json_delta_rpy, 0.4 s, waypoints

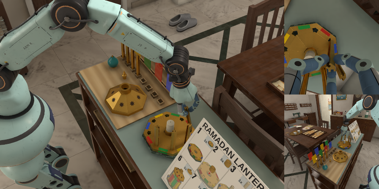R 531 -356 165, 20 -9 -98, 6 -99 11, 10, tips 0 -14 146, 11 6 146, -11 6 146. Base. Camera 29 -915 1052, 33 59 -74, 87 -50 -1

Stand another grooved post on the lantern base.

{"arm": {"position": {"x": 0.7, "y": 0.1, "z": -5.0}, "rotation": {"roll": 0.0, "pitch": 0.0, "yaw": 0.1}, "grip": 0.00, "thumb": {"thumb_x": 0.0, "thumb_y": 9.8, "thumb_z": -5.0}, "index": {"index_x": -11.3, "index_y": -6.7, "index_z": -6.4}, "middle": {"middle_x": 10.9, "middle_y": -8.4, "middle_z": -6.4}}, "base": {"forward": -0.1, "left": -0.2, "turn_left": 0.0}}
